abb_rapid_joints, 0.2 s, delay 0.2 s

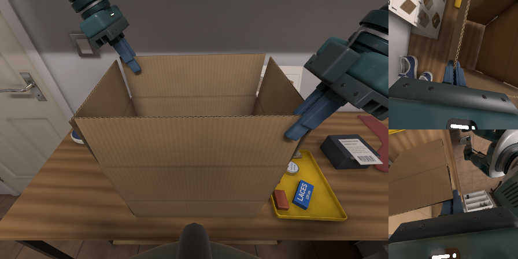R joints 116 62 -83 125 129 -85 -21, 314 -152 366, -3 42 -91, -100 1 4, 3. L joints 118 35 -104 71 131 -83 -55, 542 144 371, 1 -43 -90, -100 1 -1, 3. Torso joints 482. Base. Head 0 42. Camera 114 0 547, 74 0 -67, 0 -100 0
T_ROB_R: MoveAbsJ [115.7,62.3,-83.1,124.7,128.8,-84.6,-20.5], vmax, fine, tool0;
T_ROB_R: g_MoveTo 2.9;
T_ROB_L: MoveAbsJ [117.6,34.6,-104.4,71.3,131.1,-83.4,-54.9], vmax, fine, tool0;
T_ROB_L: g_MoveTo 3.0;
Set_torso [482.0];
Set_base [0.0,0.0,0.0];
Set_head [0.0,42.0];

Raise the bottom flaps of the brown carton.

T_ROB_R: MoveAbsJ [114.4,62.7,-83.5,125.8,127.5,-83.4,-20.6], vmax, fine, tool0;
T_ROB_R: g_MoveTo 0.0;
T_ROB_L: MoveAbsJ [116.6,36.1,-104.2,73.1,130.6,-81.6,-55.2], vmax, fine, tool0;
T_ROB_L: g_MoveTo 0.4;
Set_base [0.2,-0.1,0.0];
